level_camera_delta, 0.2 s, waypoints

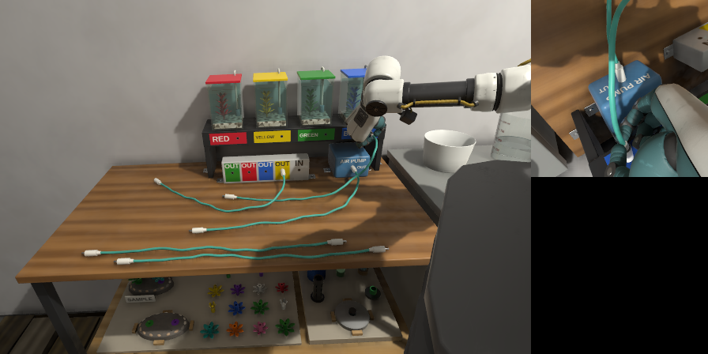R 289 345 844, 54 55 65, -70 71 -2, 0, tips 18 36 105, 19 53 106, 7 44 69, -10 40 61, -21 40 55. Base. Camera 466, -2 48 88, 100 4 0

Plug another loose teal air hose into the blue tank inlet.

R499498504500500500500t500505498i501494498m500500497r500500497l500500498 B500500500
